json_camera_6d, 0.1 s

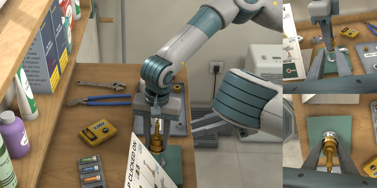R 46 145 1139, 1 78 63, -97 -13 19, 41. L 157 100 1097, -90 31 30, 4 -63 78, 26. Base. Camera 1775, -1 -78 -62
{"right": {"position": [0.046, 0.145, 1.139], "rotation": [-0.227, 0.612, -0.758, -0.974, -0.131, 0.186], "gripper": 0.041}, "left": {"position": [0.157, 0.100, 1.097], "rotation": [-0.431, -0.714, -0.552, 0.043, -0.628, 0.777], "gripper": 0.026}, "base": [0.000, 0.000, 0.000]}

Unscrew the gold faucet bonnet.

{"right": {"position": [0.045, 0.145, 1.139], "rotation": [0.381, 0.576, -0.724, -0.924, 0.249, -0.288], "gripper": 0.031}, "left": {"position": [0.157, 0.100, 1.097], "rotation": [-0.431, -0.714, -0.552, 0.043, -0.627, 0.778], "gripper": 0.026}, "base": [0.000, 0.000, 0.000]}
